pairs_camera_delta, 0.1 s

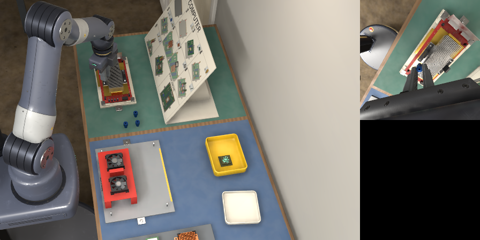R -260 -156 1803, -5 60 80, 43 -71 56, 14. Base. Camera 2269, 6 -59 -80

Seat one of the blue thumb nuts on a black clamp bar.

position x=-3 y=+3 z=+12 rotation rx=+0.3 ry=-1.0 rz=-1.3 grip=-4 | base forward=+0 left=+0 turn_left=+0.0
